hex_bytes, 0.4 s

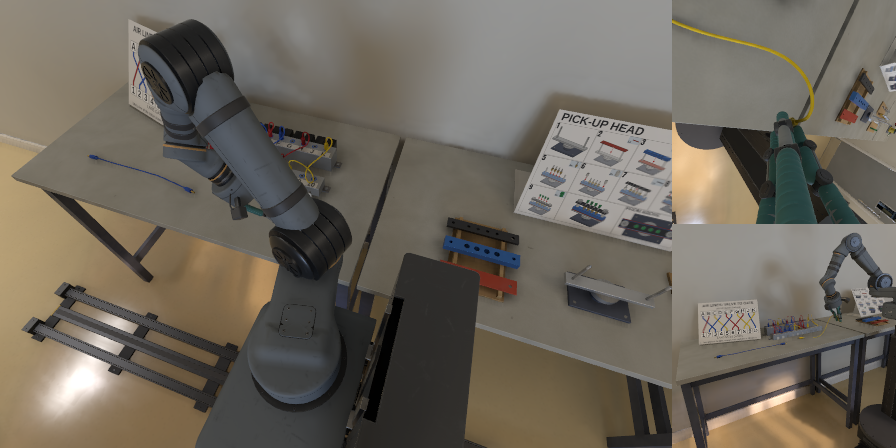R -120 671 488, 57 82 1, 50 -36 79, 18. Base. Camera 796, 0 82 57, 100 0 0

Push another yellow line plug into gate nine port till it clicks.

A08A93801748839B81FFF800800800
